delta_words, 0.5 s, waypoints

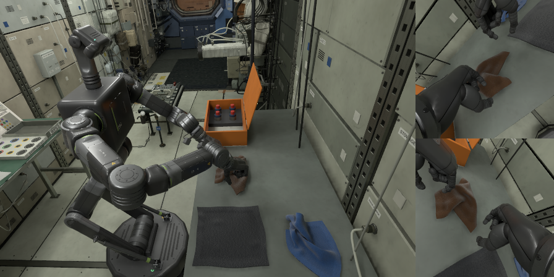R 57 693 746, 0 100 0, 74 0 67, 21, tips 15 22 124, 15 72 125, 6 43 74, -10 40 66, -22 39 60. L -25 721 898, 0 100 1, -97 0 23, 21, tips 15 -22 124, 15 -72 126, 6 -43 74, -10 -41 64, -21 -39 58. Base. Camera 797, -4 55 84, 100 7 0

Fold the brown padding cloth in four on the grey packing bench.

R right 11 down 30 away 21 ccw 23 close 1t500500500i500500500m500500500r500500499l500500500 L left 3 up 19 away 18 cw 5 close 1t500500500i501500500m500500500r500500503l500500501 B500500500
